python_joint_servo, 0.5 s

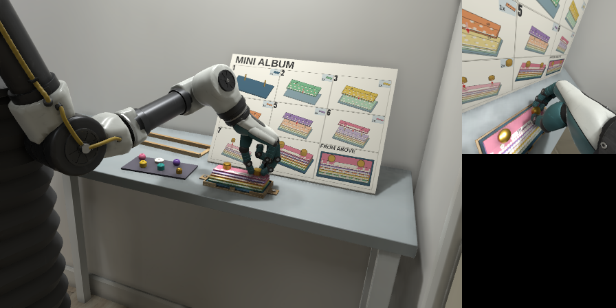R joints 16 2 87 -22 -74 44, 514 -312 43, 1 1 -100, 73 -68 0, 12, tips 15 33 124, 24 59 125, 6 60 125, -10 42 56, -22 42 51. Torso joints 416. Base. Camera -175 -749 390, 75 56 -36, 61 -79 4
arm.servo_j([0.272, 0.039, 1.521, -0.392, -1.297, 0.769])
arm.gripper.move(0.012)
arm.move_thumb(0.015, 0.033, 0.124)
arm.move_index(0.024, 0.059, 0.125)
arm.move_middle(0.006, 0.060, 0.125)
arm.move_ring(-0.010, 0.042, 0.056)
arm.move_little(-0.022, 0.042, 0.051)
torso.move(0.416)
base.move(0.000, 0.000, 0.000)

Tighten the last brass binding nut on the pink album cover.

arm.servo_j([0.548, -0.050, 1.059, -0.688, -1.686, 1.680])
arm.gripper.move(0.000)
arm.move_thumb(0.017, 0.044, 0.121)
arm.move_index(0.023, 0.054, 0.123)
arm.move_middle(0.006, 0.055, 0.124)
arm.move_ring(-0.011, 0.042, 0.056)
arm.move_little(-0.021, 0.041, 0.051)
